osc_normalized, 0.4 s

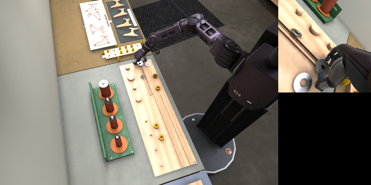R 186 -619 8, 0 0 -100, 96 -29 0, 23, tips 13 14 91, 14 62 91, 5 37 62, -8 34 56, -18 33 50. Base. Camera 761 17 1028, -35 -39 -85, -75 66 1

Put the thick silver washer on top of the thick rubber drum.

[0.003, 0.001, 0.013, 0.000, 0.000, 0.000, 0.82, 0.007, 0.058, -0.014, 0.012, -0.054, -0.021, 0.000, 0.000, -0.026, 0.000, 0.000, -0.015, 0.006, 0.000, -0.016, 0.000, 0.000, 0.000]
